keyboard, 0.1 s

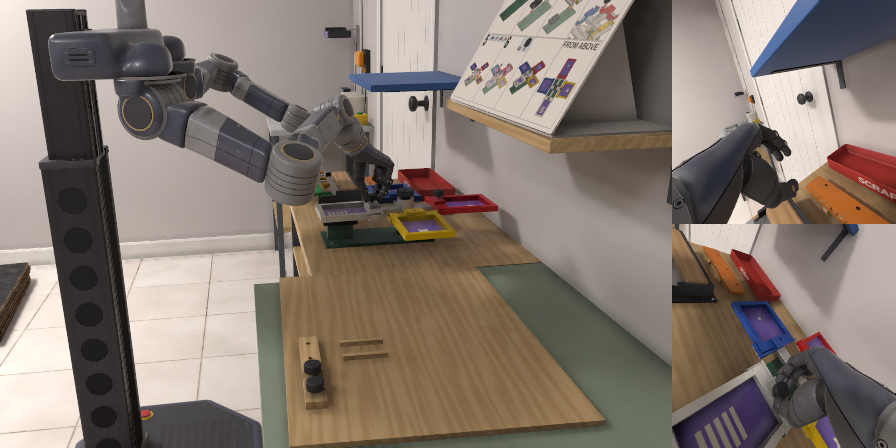R 75 410 1491, 0 100 0, 81 0 59, 16, tips 13 32 123, 24 64 125, 5 63 125, -10 43 56, -22 42 51. L 29 360 1940, 55 75 37, -15 52 -84, 33, tips 15 -23 124, 24 -71 125, 7 -71 125, -10 -41 66, -21 -39 60. Base. Camera 517, -1 31 95, 100 2 0

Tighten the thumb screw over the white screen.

R> q6 x15 thumb 0 -2 1 index 0 2 1 middle 0 2 1
